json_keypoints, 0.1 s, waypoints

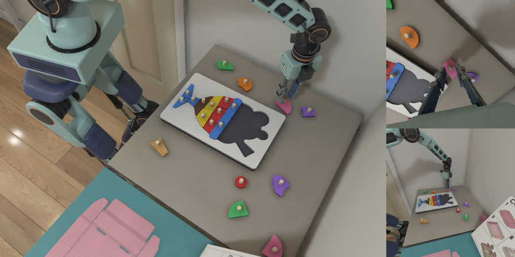R 652 137 800, 0 0 -100, 80 60 0, 30. Base. Camera 563 -558 1634, -16 49 -86, 95 31 0
{"arm": {"points": [652.6, 136.9, 920.1, 632.5, 122.0, 800.1, 672.0, 152.0, 800.0]}, "base": [0.0, 0.0, 0.000]}

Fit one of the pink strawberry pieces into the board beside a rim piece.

{"arm": {"points": [651.8, 136.4, 917.1, 633.0, 120.8, 797.0, 672.1, 151.3, 797.1]}, "base": [-0.4, 0.3, 0.000]}
